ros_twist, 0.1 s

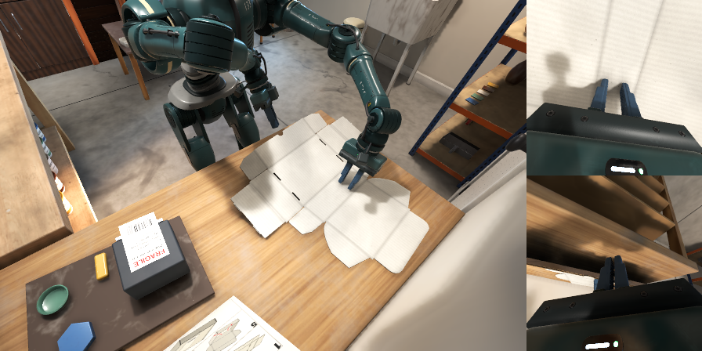R 318 15 54, 54 10 -83, -52 82 -24, 4. L 616 33 17, 2 -26 -97, -100 -5 -1, 23. Base. Camera 763 -486 610, -43 45 -78, 67 74 5

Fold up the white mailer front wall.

right_twist: {linear: {x: 0.001, y: 0.002, z: -0.030}, angular: {x: 0.33, y: -0.07, z: -0.58}}
right_gripper: {position: 0.000}
left_twist: {linear: {x: 0.000, y: 0.003, z: 0.005}, angular: {x: 0.01, y: -0.02, z: 0.05}}
left_gripper: {position: 0.024}
cmd_vel: {linear: {x: 0.000, y: 0.000}, angular: {z: 0.00}}
